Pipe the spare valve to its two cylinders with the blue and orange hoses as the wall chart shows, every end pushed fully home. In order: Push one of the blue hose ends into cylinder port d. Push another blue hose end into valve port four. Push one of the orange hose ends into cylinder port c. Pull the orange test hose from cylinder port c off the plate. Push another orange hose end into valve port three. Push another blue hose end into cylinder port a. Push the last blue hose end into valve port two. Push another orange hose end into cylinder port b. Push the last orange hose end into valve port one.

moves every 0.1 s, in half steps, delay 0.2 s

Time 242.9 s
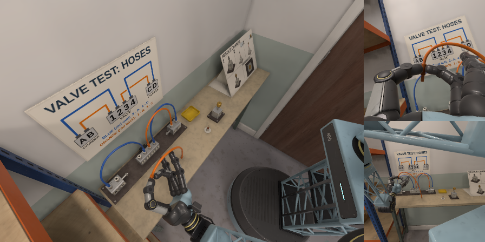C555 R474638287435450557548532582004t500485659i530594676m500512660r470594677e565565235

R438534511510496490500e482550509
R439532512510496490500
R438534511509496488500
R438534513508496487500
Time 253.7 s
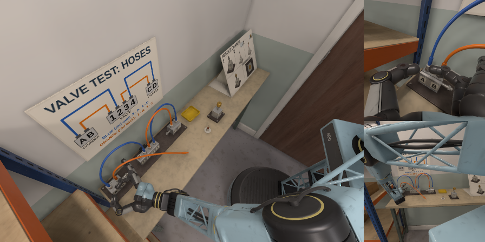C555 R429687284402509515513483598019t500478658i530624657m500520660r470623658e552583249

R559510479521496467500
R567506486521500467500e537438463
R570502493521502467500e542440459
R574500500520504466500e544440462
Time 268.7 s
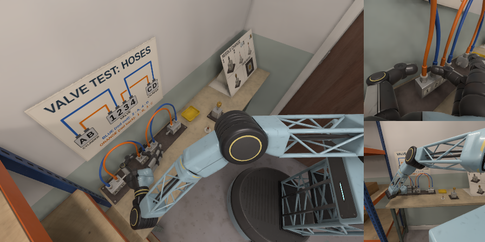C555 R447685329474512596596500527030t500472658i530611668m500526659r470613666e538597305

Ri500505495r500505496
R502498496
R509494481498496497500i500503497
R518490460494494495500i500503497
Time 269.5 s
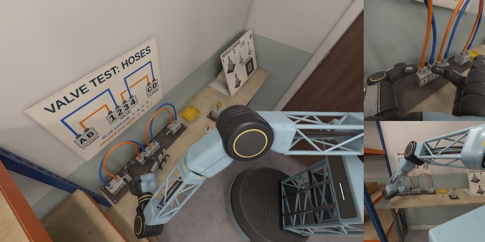C555 R451684320469519593595497532030t500472657i530619662m500526660r470625657e538590305

R574462458477500469500
R574456465477504469500i500507494
R573452474479508471500
R570452481481510471500
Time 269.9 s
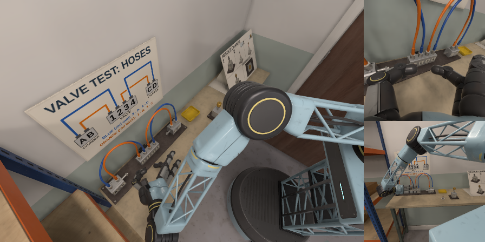C555 R466678310471538588591484537030t500472657i530617663m500526660r470625657e540573310

R561456488485510473500i500503497
R550462493488510477500
R538470497490510483500
R526478498493508488500
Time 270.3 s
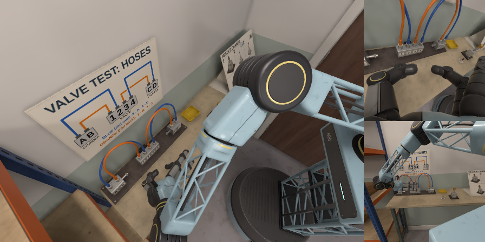C555 R478670306482551584589473536030t500472657i530624657m500526660r470625657e545559317

R513488501
hold
hold
hold
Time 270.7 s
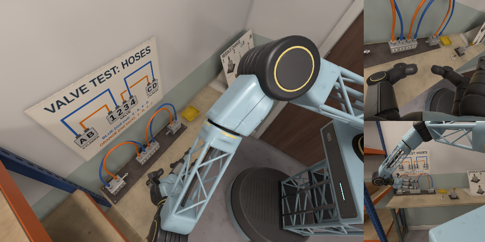C555 R484666305490556582588467534030t500472657i530625657m500526660r470625657e547555320

hold
hold
hold
hold
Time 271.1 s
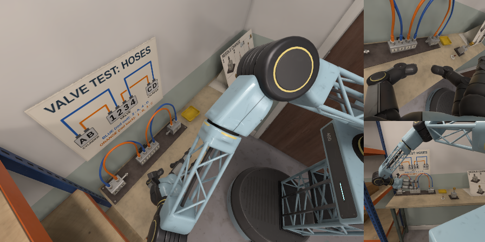C555 R484666305490556582588467533030t500472657i530625657m500526660r470625657e547555320

hold
hold
hold
hold
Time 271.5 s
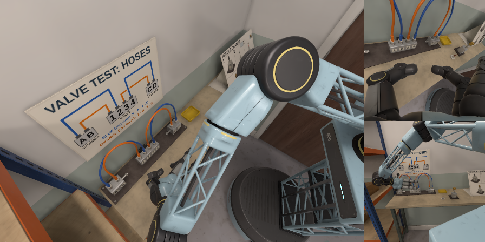C555 R484666305490556582588467533030t500472657i530625657m500526660r470625657e547555320

done
